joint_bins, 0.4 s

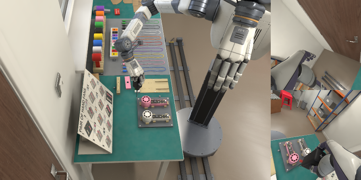R joints -43 53 30 108 96 -69 -74, 297 -428 271, -2 2 -100, 47 88 1, 36, tips 14 21 124, 23 71 125, 6 72 125, -10 43 55, -22 41 51. L joints 126 -3 -82 49 -95 95 -128, 598 -68 833, 0 0 -100, -100 0 0, 96, tips 15 12 123, 21 -106 124, 4 -106 125, -13 -107 122, -28 -104 102. Torso joints 936. Base. Camera 1110 -102 1342, -55 -23 -80, -41 91 2

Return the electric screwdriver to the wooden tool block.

126 126 156 79 144 117 107 54 128 128 128 129 129 129 128 128 128 128 128 128 128 128 128 128 128 128 127 128 128 128 255 128 128 128 128 128 128 128 128 128 128 128 128 128 128 128 128 128 128 128
